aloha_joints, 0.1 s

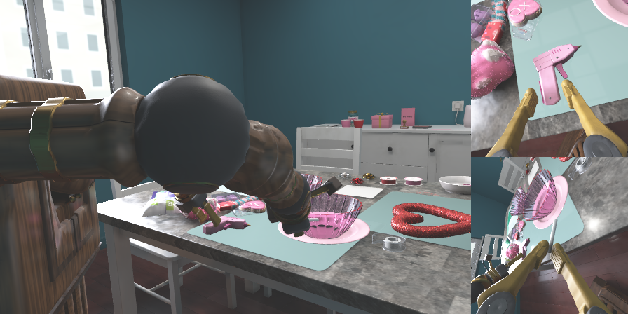R joints 94 16 65 86 118 8 51, 542 111 897, 27 81 -52, 7 -55 -83, 5. L joints 96 83 50 135 27 77 113, 360 434 806, 44 41 -80, 69 -73 0, 44. Torso joints 355. Camera 368 -593 1152, 8 98 -16, 99 -9 -5
[1.675, 1.449, 0.873, 2.351, 0.467, 1.338, 1.975, 0.44, 1.635, 0.278, 1.134, 1.494, 2.062, 0.139, 0.889, 0.05, 0.355]

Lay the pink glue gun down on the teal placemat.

[1.646, 1.421, 0.856, 2.322, 0.437, 1.313, 2.014, 0.44, 1.635, 0.278, 1.134, 1.494, 2.061, 0.139, 0.888, 0.00, 0.355]
